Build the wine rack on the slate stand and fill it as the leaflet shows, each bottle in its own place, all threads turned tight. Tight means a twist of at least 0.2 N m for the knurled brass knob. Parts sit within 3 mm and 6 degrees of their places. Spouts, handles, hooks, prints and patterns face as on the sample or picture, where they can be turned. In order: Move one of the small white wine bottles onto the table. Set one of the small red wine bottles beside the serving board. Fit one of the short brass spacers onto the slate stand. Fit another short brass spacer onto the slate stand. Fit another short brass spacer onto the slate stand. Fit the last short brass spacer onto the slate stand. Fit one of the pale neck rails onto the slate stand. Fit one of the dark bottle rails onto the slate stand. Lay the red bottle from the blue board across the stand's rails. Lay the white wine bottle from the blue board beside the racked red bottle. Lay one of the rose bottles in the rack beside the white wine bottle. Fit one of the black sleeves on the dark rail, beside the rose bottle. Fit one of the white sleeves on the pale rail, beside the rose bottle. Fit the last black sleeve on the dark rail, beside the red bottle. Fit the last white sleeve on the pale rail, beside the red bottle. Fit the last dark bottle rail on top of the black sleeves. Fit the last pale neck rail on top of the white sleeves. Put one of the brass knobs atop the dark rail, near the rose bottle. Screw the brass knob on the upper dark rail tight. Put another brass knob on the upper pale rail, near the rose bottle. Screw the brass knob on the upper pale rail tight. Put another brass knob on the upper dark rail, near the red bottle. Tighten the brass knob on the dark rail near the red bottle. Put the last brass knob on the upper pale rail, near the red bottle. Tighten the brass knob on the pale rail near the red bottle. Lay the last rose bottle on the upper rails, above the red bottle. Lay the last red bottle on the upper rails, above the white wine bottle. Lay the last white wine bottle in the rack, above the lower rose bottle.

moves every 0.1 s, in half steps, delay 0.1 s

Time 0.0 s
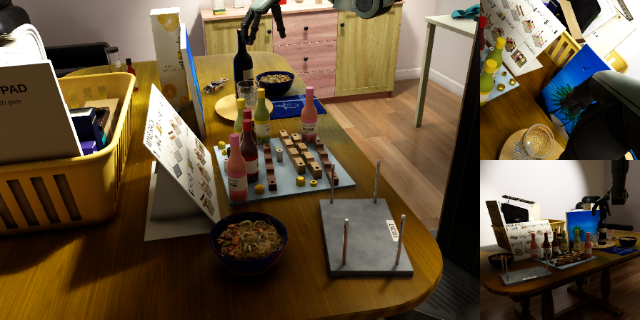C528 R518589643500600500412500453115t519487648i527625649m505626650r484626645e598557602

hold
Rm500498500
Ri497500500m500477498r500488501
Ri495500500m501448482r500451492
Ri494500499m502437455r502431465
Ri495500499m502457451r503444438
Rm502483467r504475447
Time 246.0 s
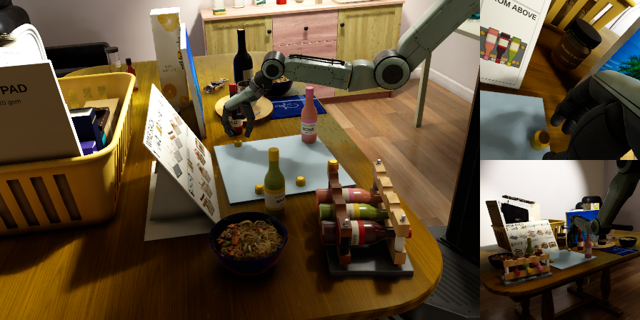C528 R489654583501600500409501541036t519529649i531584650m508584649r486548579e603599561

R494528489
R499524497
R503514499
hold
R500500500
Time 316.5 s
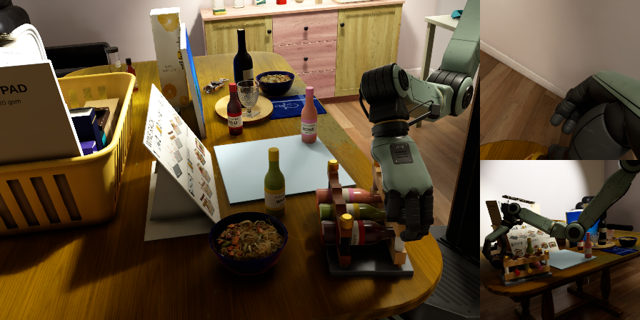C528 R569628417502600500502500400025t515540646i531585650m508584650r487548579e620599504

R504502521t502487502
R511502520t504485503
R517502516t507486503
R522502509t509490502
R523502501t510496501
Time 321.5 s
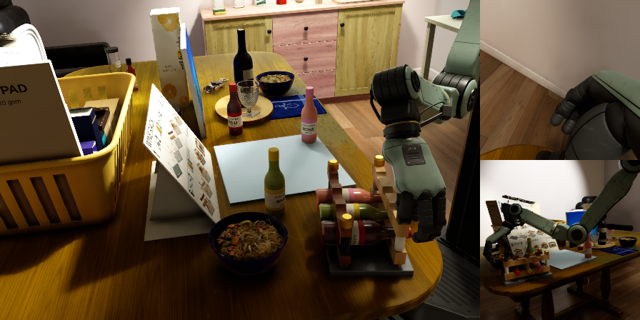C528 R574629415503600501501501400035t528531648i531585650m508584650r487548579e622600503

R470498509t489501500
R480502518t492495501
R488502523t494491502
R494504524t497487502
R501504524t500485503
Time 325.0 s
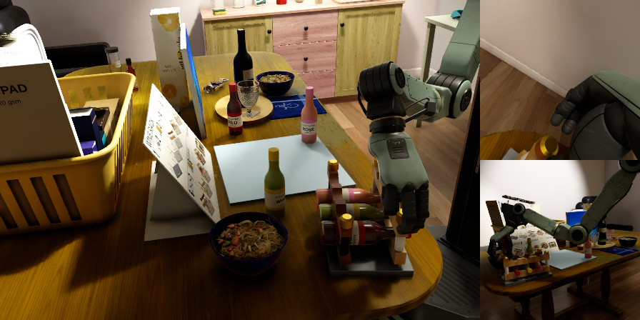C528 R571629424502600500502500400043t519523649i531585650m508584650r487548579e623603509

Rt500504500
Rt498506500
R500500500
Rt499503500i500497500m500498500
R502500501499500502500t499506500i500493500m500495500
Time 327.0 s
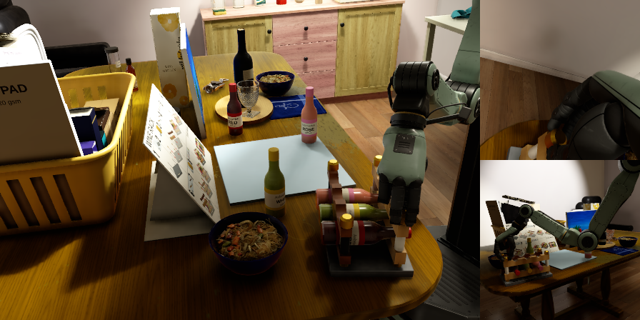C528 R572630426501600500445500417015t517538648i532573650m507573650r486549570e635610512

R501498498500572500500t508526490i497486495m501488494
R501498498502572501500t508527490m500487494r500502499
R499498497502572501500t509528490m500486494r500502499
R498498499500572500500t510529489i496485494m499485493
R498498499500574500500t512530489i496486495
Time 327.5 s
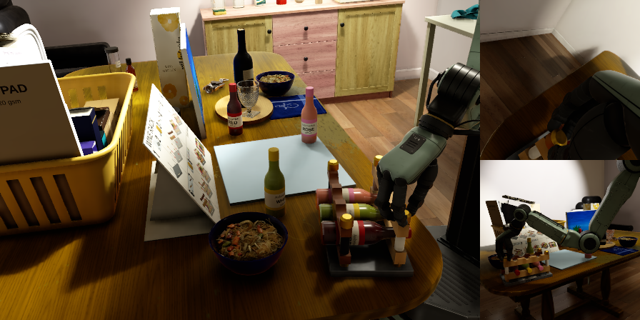C528 R572630425500600500404500471015t514538648i532572650m508574650r486552567e640608505

R497498501502574501500t513529489m499484493
R499498502502574501500t514530489
R500498500500568500500
R500498500501542498500t517530489i497485494
hold
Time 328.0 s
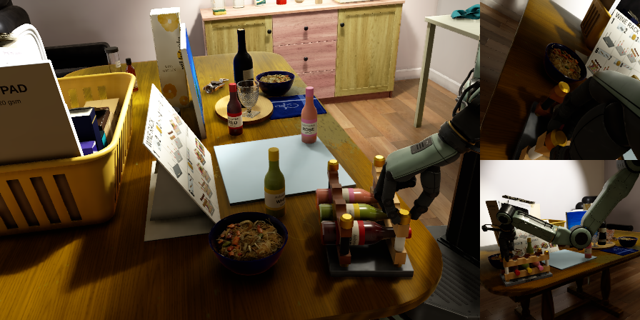C528 R572630425500600499406500534015t512539648i531572650m507573650r486552567e638600492

Rt519528490
R500496500500502500500
hold
Rt514522493i497489496m500489495
Rt503508498i499496499m500496499
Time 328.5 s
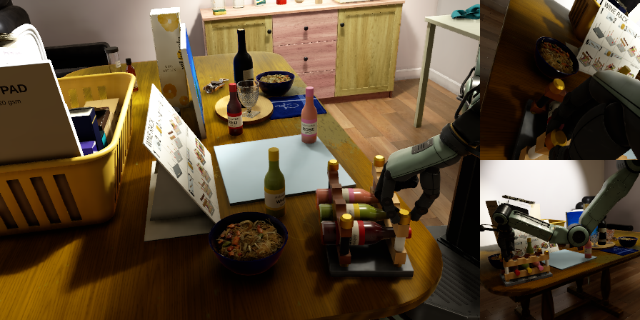C528 R572630425500600500407500536015t515538648i532572650m507574650r486552567e638599492

Rt498500500i500501500m501500500
Rm500501500
Rt499500500i500501500
Rt500500499m500500499
Rt500498499i500503499m500502499
Rt503494499i499507499m500506499r500498503
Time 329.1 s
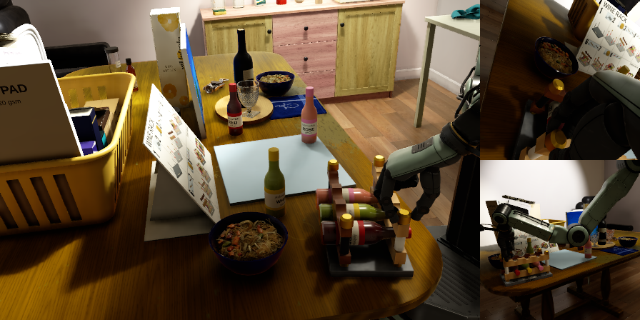C528 R572629425500600500407500537021t512535648i532575650m508577650r486552567e638599491

Rt505493501i499510500m500509500r500497507
Rt505495501i499506501m500505501r500497508
Rt504499501r500499507
Ri500499500r500500505
Ri500499500
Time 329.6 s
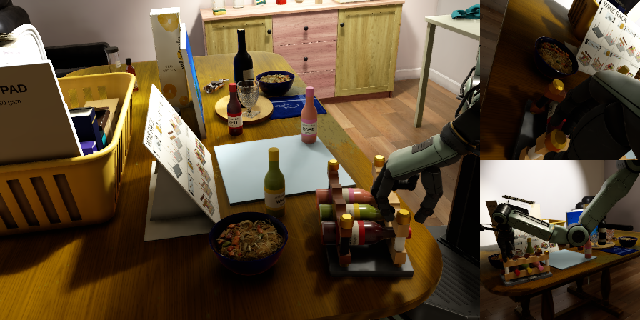C528 R572629425500600500407500537035t519529649i531583650m508584650r487549578e638599491

Rm501499500r500500502
hold
R500498500
R499482502
R499466508t501499500i500501500m500501500
R495468537493502501500t501495500i500505500m500505500
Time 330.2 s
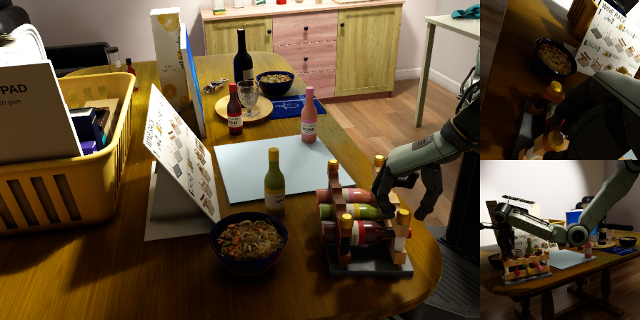C528 R572626426500600500407500537034t519530649i531583650m509583650r487549579e637599491

R492480572488502504500t500492500i500508500m500508500
R490488598484504502500t500490500i500510500m500510500
R488492608481504503500t500489500i500510500m500510500
R488494608481504503500i500508500m500508500
R488494608481506503500t500495500
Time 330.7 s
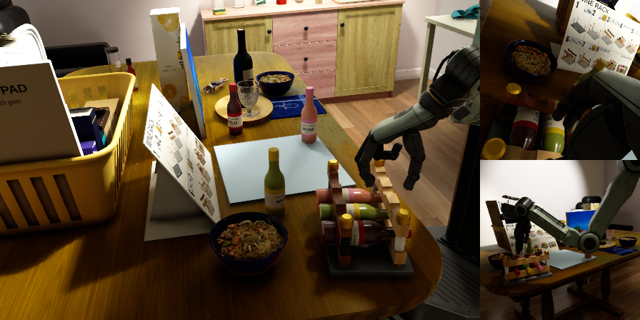C528 R569622450497599483408504540062t519516649i531597650m509597650r487549579e641611512

R487496609483506504500
R489496610483506504500
R490496608483506504500
R490496608483506504500
R490496608482506506500
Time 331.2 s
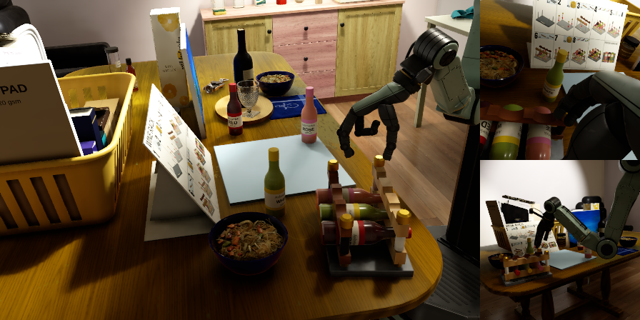C528 R566620477492594468410507543066t519514649i531599650m509599650r487549579e647618530

R490496606482506506500
R491498600483506504500
R491498596483506504500
R493498590485506505500
R495498585487506505500
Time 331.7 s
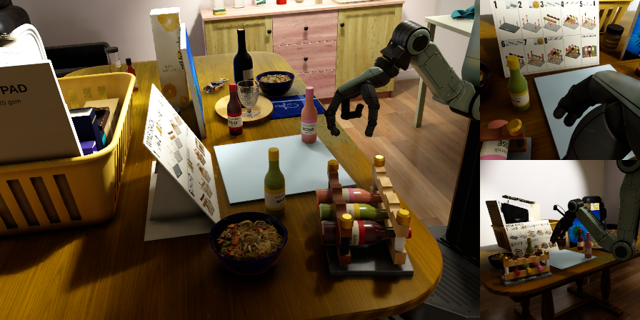C528 R563619507486586451412512546066t519514649i531599650m509599650r487549579e662622548

R496500583487506505500
R497502581486506507500
R498502577486506507500
R501504576488508508500
R503506577488508508500
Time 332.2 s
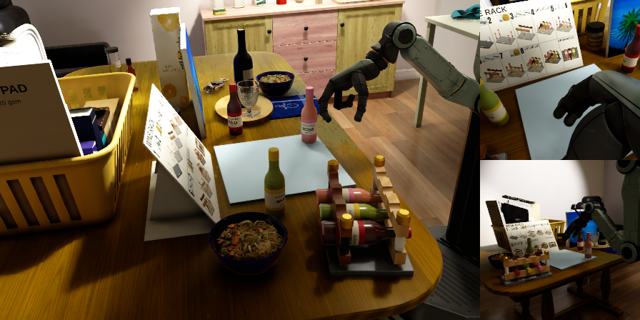C528 R562619529478578441414513549066t519514649i531599650m509599650r487549579e673621549

R505508576487508510500
R507510577486510512500
R510512576486510512500
R510514576486510512500
R510516576486512514500
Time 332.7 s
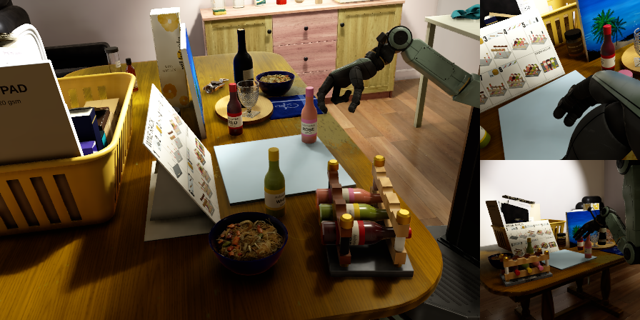C528 R563621550465566433417511554066t519514649i531599650m509599650r487549579e681620542

R513522577487514516500
R515524580486514518500
R513530583484516522500
R510536586483520525500
R504538590481520525500
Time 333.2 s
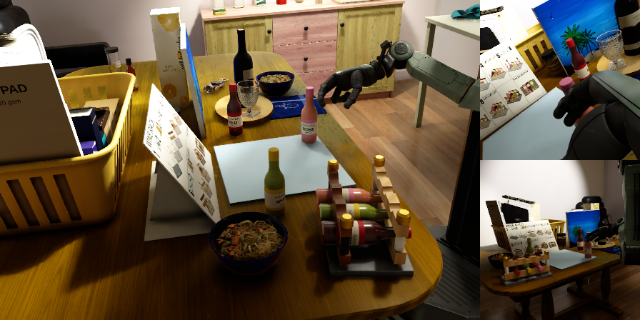C528 R566627573444546431424504565066t519514649i531599650m509599650r487549580e681620534

R494538588482520523500
R483540577484520522500
R477540560487516521500
R474530530492510514500
R475522507496506505500
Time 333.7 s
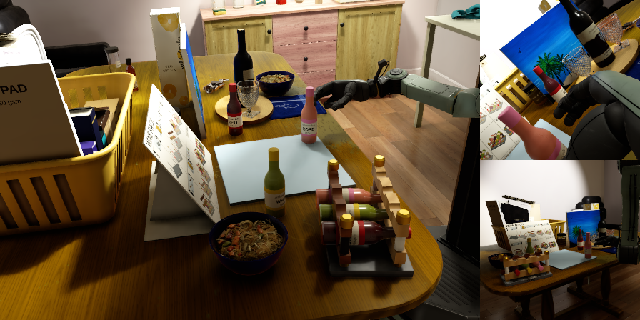C528 R561636592427523435434500575066t519514649i531599650m509599650r487549580e674621538

R486512496
R495504496500502500500
hold
hold
R489502491
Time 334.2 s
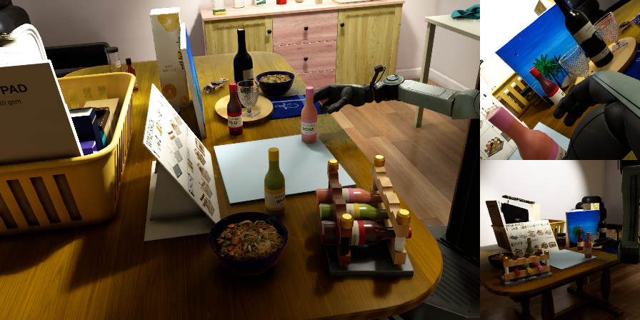C528 R559638592426522436435500576066t519514649i531599650m509599650r487549580e674621539

R476506479
R467508471
R466508468
R470506472
R476504479
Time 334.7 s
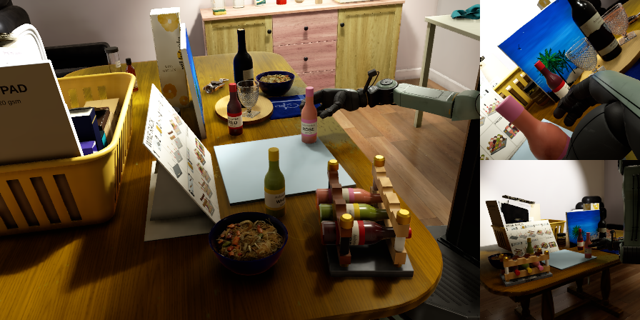C528 R551640585426522436435500576066t519514649i531599650m509599650r487549580e675621540

R487502490
R497502497
hold
Rt500503500i500498500m500498500
Rt500507500i500495500m500494500
Rt500510500i500492500m500491500
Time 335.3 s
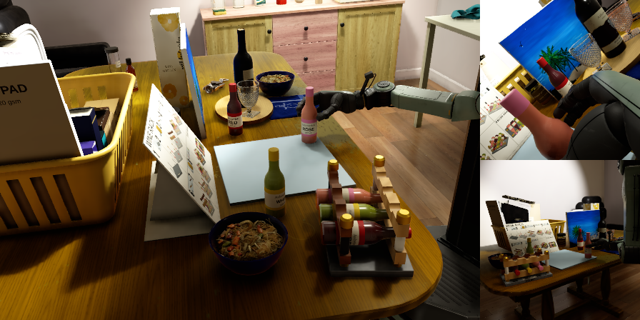C528 R549640583426522436435500576060t520517649i531596650m509596650r487549580e675621541

Rt500511500i500490500m500490500
Rt500509500i500493500m500494500
Rt500497500i500494500m500499500
Rt500506498i499496499m499495498
Rt502521495i499490498m499489496r500500497
Rt503536490i498485496m499484494
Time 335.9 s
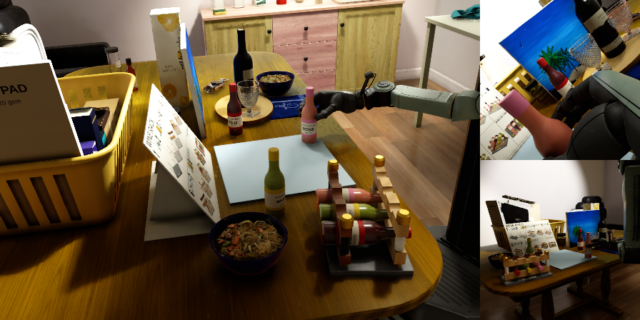C528 R549640583426522436435500576047t519522649i531587650m508588650r487549579e675621541

Rt503537489i498483496m499483494r500500496
Rt503537489i498482495m499481494r500500497
Rr500500497
Ri498482496r500500497
Rm500482495r500501497
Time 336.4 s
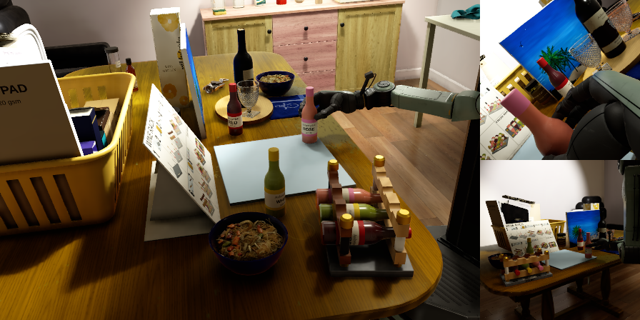C528 R549640583426522436435500576044t519524648i531586650m508587649r487549574e675621541

Rr500501497
R500498500
R499482493502496501500m499482494r500501497
R498466484505494504500
R498460464511488509500
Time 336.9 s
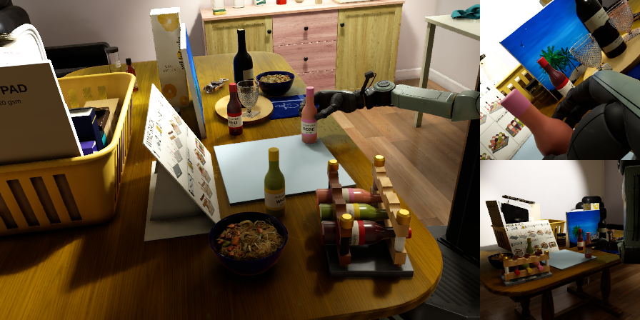C528 R549638582427523435434499575044t518524648i531587650m508588650r486550569e676621541

R498462443519480512500r500501499
R494466430522476516500
R494474426524476516500
R495476424524476516500
R497476425523474518500
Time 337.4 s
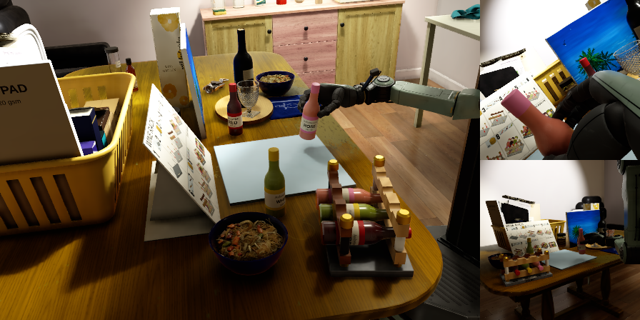C528 R548630565437528427422477558044t519524648i530587650m508588650r486552568e678621541

R497478425523474518500
R497480425524474516500
R497480423524474516500
R498478421523474518500
R499478419523476518500
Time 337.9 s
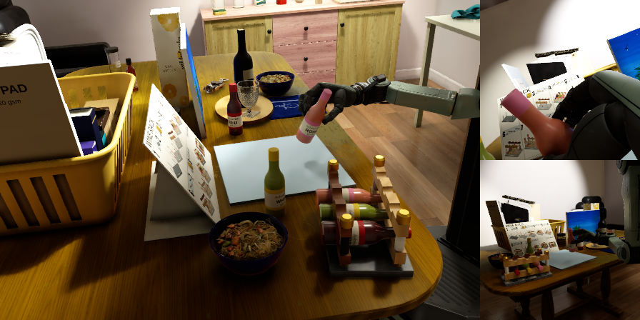C528 R548625543451537421417454530044t519524648i530587650m508588650r486552568e677621544

R501478420525476519500
R501478418525476519500
R502478416523476518500
R503480415523476518500
R506480414525478519500
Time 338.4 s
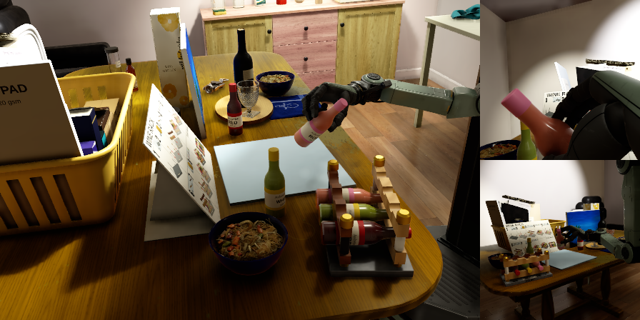C528 R548620519462548421423436499044t519524648i530587650m508588650r486552568e674621547

R506480412525478519500
R508480412525476519500t504536490
R509482411525476519500
R507482410524478521500
R510484409524478521500t502535490i499483496m500484495
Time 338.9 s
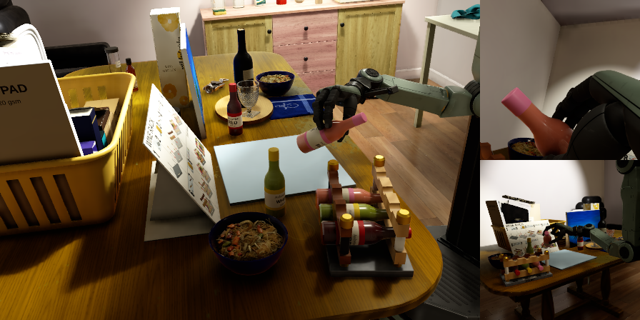C528 R551616495469560426439428467044t520524649i530587650m508587650r486552568e667622549

R512486408525478519500
R512490408523478518500
R512492408522476520500t502534491i498484496
R513496406524476521500t501533491
R514498404525478519500i498485496
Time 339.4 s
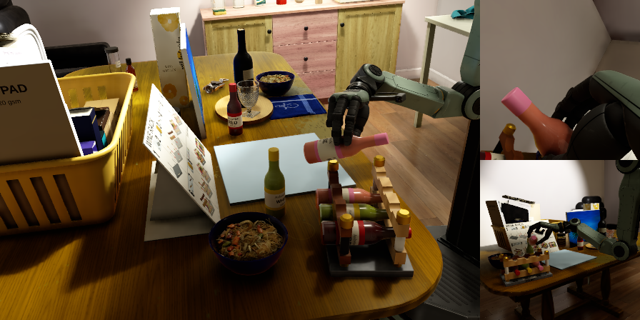C528 R554614469472571435463430439044t520524649i531586650m508587650r486552568e655621546

R516498405523478518500m500485495
R515502407522476520500
R515516413521478517500t502535490i498484496m500484494
R513526427518482514500
R508532456511490511500
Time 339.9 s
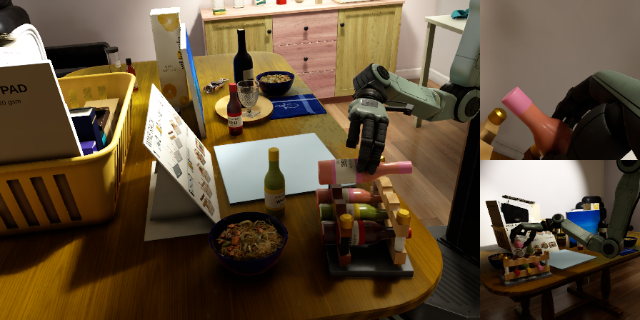C528 R558617446472579445487440421044t520524649i531586650m509587650r486552568e645619539

R502530479504496506500
R502518496
hold
R499498502
hold
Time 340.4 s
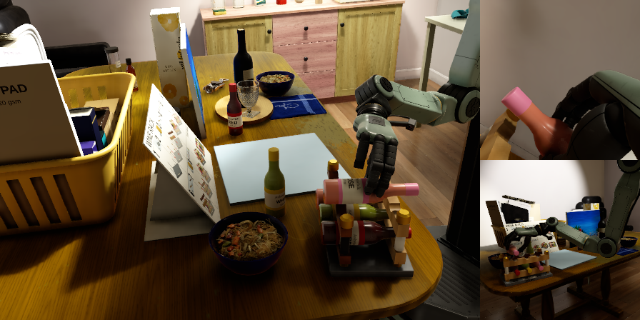C528 R559623440471580448493444417044t520524649i531586650m509587650r486552568e644619537

R500500500
R500512500501500503500
R501524498500500504500
R501530498
R498528499498500504500
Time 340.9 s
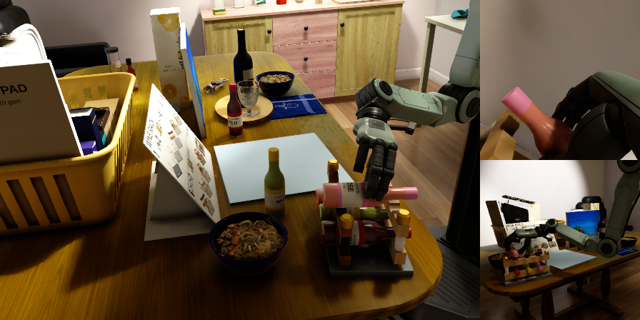C528 R559627439470580448494444417044t520524649i531586650m509587650r486552568e645619537

R498522499t501536489
R500516500
R502508501502500501500
hold
hold
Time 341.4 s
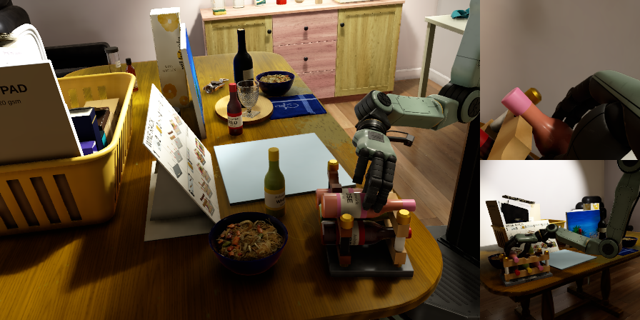C528 R559632439469580448495444417044t519524649i531587650m509587650r486552568e646619538

hold
R500500500t500518497i499491499m499491498
Rt499500500i500499500m500499500
Rt500499500i500501500m500501500
hold
Rt500501500i500501500m500501500
Rt500500499i500501500m500501500
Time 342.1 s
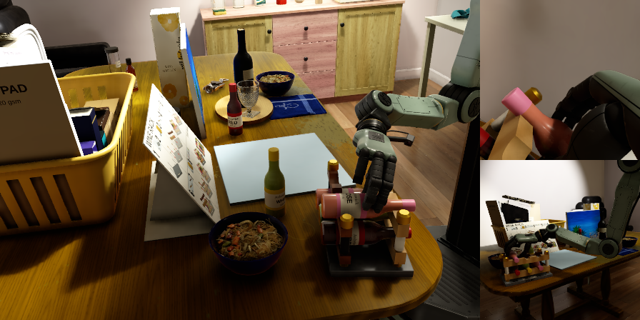C528 R559632439468580448495444417049t520520649i531589650m508589650r486552568e646619538

Rt500496500i500505500m500505500r500500501
Rt500493500i500508500m500508500r500498505
Ri500507500r500499506
Rt500498500r500499506
Ri500501500r500499506
Rt500501500r500498505
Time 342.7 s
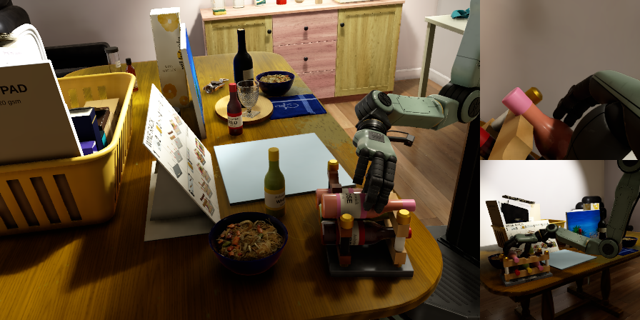C528 R559632439468580448495444417063t520515649i531597650m508597650r487549576e646619538

Rr500499504
hold
hold
R501484509
R502462516
R501438518
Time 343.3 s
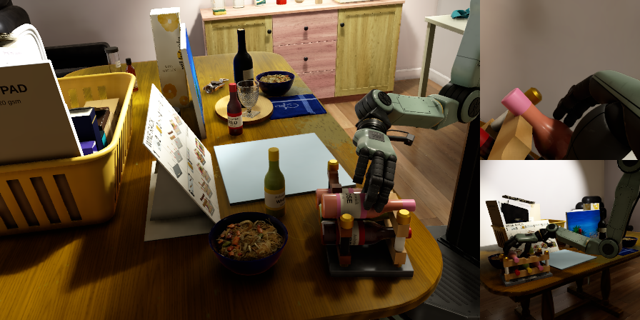C528 R559631440468580448495444417063t520515649i531597650m508597650r487548580e646619538

R500424522498502499500t500499500i500502500m500501500
R490438546490512494500t500498500
R478462573483522489500
R475482587479528487500t500499500
R474494589479528489500
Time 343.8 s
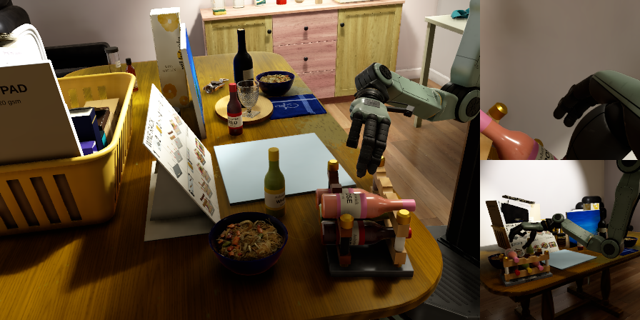C528 R556615451467577446485439422065t519514649i531598650m508598650r487548580e648620541

R475504587479528489500
R475506587479530487500
R475508587479530487500
R474508589479530489500
R474508589479530489500
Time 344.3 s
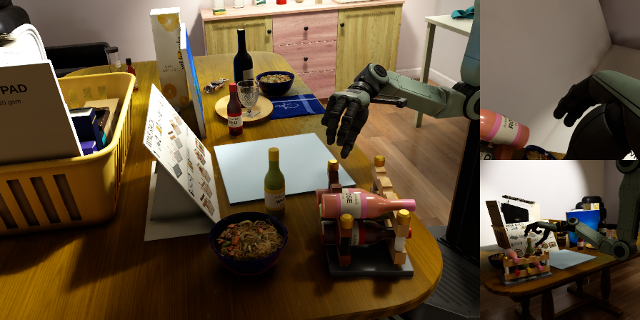C528 R548615478459569440457428447065t519514649i531598650m508598650r487548580e663622549

R475510587479530489500
R475512585479530489500
R475514585479530489500
R475514587477530488500
R475514587477530488500
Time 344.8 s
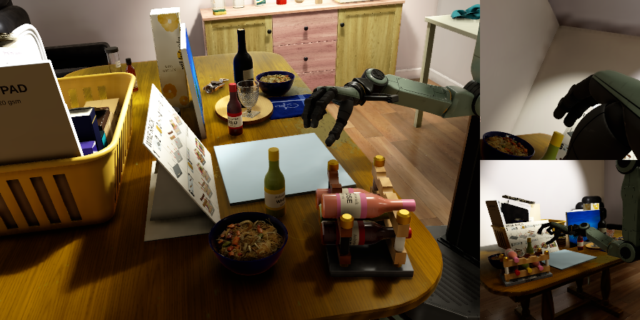C528 R541616502449560438438425478065t519514649i531598650m508598650r487548580e671622549

R473516586478530491500
R474516584478530491500
R475516585479530489500
R475516587479530489500
R475516587478530491500
